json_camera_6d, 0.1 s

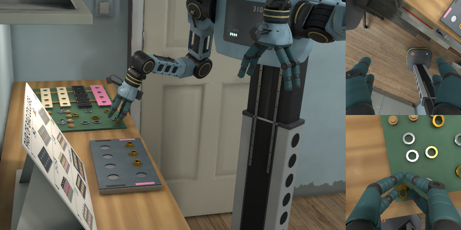R -209 2 1700, -47 85 25, -11 -34 93, 0, tips 19 -6 131, 19 10 131, -19 15 132, -19 -17 131. L 230 -91 1123, -5 94 34, -72 -27 64, 112, tips 19 66 131, 19 -66 131, -19 -66 131, -19 66 131. Base. Camera 1494, 5 -94 -34
{"right": {"position": [-0.209, 0.002, 1.700], "rotation": [-0.878, -0.408, -0.251, -0.109, -0.340, 0.934], "gripper": 0.000, "thumb": [0.019, -0.006, 0.131], "index": [0.019, 0.010, 0.131], "middle": [-0.019, 0.015, 0.132], "ring": [-0.019, -0.017, 0.131]}, "left": {"position": [0.230, -0.091, 1.123], "rotation": [-0.694, 0.213, -0.688, -0.718, -0.271, 0.641], "gripper": 0.112, "thumb": [0.019, 0.066, 0.131], "index": [0.019, -0.066, 0.131], "middle": [-0.019, -0.066, 0.131], "ring": [-0.019, 0.066, 0.131]}, "base": [0.000, 0.000, 0.000]}

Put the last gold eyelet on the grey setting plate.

{"right": {"position": [-0.193, 0.001, 1.643], "rotation": [-0.848, -0.353, -0.396, -0.280, -0.337, 0.899], "gripper": 0.000, "thumb": [0.019, -0.004, 0.130], "index": [0.019, 0.005, 0.131], "middle": [-0.019, 0.015, 0.131], "ring": [-0.019, -0.016, 0.130]}, "left": {"position": [0.230, -0.091, 1.123], "rotation": [-0.694, 0.212, -0.688, -0.718, -0.271, 0.641], "gripper": 0.112, "thumb": [0.019, 0.066, 0.131], "index": [0.019, -0.066, 0.131], "middle": [-0.019, -0.066, 0.131], "ring": [-0.019, 0.066, 0.131]}, "base": [0.000, 0.000, 0.000]}
